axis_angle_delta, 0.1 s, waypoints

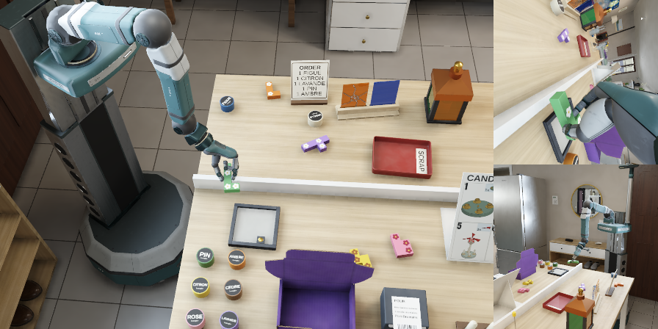R 561 53 921, 33 -37 -87, 76 65 0, 11, tips 16 27 124, 15 62 125, 7 45 63. Base. Camera 1264 -679 2373, -38 45 -81, 81 58 -6

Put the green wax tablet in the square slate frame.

position: 8.1 -7.7 -3.0; rotation: 0.00 0.03 -1.00 8.5; gripper: 0.0; thumb: 0.1 1.2 -0.4; index: 0.2 -1.3 -0.4; middle: 0.0 0.0 0.0
